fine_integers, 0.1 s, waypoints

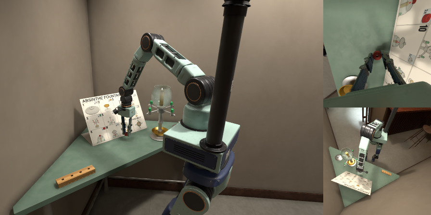R 551 -126 58, 1 -1 -100, 100 10 1, 29. Base. Camera -226 706 658, 50 -80 -35, -84 -54 5
55127,-12608,5799,21007,23188,9,2873,0,0,0

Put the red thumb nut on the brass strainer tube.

53030,-14740,15210,21038,23219,-5,149,-49,-18,-1
